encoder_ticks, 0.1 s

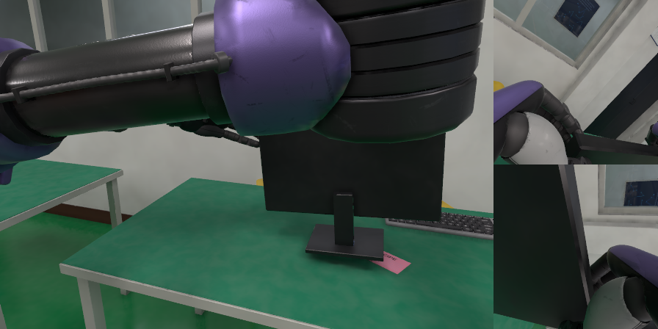R joints -15 98 30 100 -136 71 -175, 712 -995 1137, -4 -78 -63, 100 -5 0, 29, tips 28 55 217, 37 110 219, 7 110 219, -22 110 212, -48 109 191. L joints 87 -18 -85 66 21 -32 141, 737 -595 1107, -7 -96 -28, -100 7 0, 29, tips 25 -54 217, 36 -109 219, 7 -109 219, -22 -110 213, -49 -109 191. Torso joints 376. Camera -140 -836 1264, 91 31 -29, 32 -95 0
1873,3163,2394,3188,503,2860,58,29,28,55,217,37,110,219,7,110,219,-22,110,212,-48,109,191,3039,1842,1081,2798,2283,1689,3650,29,25,-54,217,36,-109,219,7,-109,219,-22,-110,213,-49,-109,191,376

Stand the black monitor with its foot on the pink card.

1916,3190,2331,3189,460,2858,65,14,30,87,206,36,93,214,8,99,215,-22,107,211,-48,110,191,2970,1811,1118,2754,2172,1725,3693,14,30,-86,207,36,-92,214,7,-100,215,-21,-106,212,-48,-109,191,377
